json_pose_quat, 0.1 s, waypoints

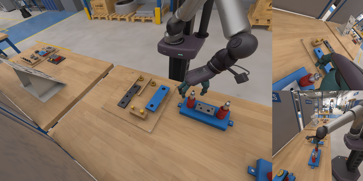R 509 279 114, -1 -2 -100, 53 -85 1, 63, tips 14 8 125, 24 85 126, 6 86 125, -10 40 65, -21 39 59. Base. Camera 905 339 575, -48 -48 -73, -56 81 -17
{"arm": {"position": [0.509, 0.279, 0.114], "rotation": [0.006, 0.962, 0.274, -0.007], "gripper": 0.063, "thumb": [0.014, 0.008, 0.125], "index": [0.024, 0.085, 0.126], "middle": [0.006, 0.086, 0.125], "ring": [-0.010, 0.040, 0.065], "little": [-0.021, 0.039, 0.059]}, "base": [0.000, 0.000, 0.000]}

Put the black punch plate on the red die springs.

{"arm": {"position": [0.522, 0.220, 0.187], "rotation": [0.007, 0.974, 0.227, -0.007], "gripper": 0.064, "thumb": [0.015, 0.007, 0.124], "index": [0.024, 0.086, 0.126], "ring": [-0.010, 0.040, 0.066]}}
